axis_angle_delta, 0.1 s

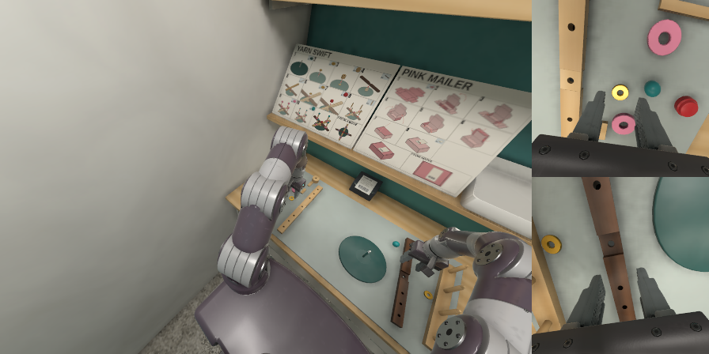R 544 -211 62, 0 0 -100, -16 99 0, 44. L 486 336 65, 0 0 -100, -2 100 0, 41. Base. Camera 0 55 810, 47 46 -75, 70 -72 0

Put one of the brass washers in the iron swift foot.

right position: 0.0 0.0 0.0
left position: 0.2 0.0 -1.2; rotation: 0.39 -0.90 0.16 0.1
base: 0.0 0.0 0.0
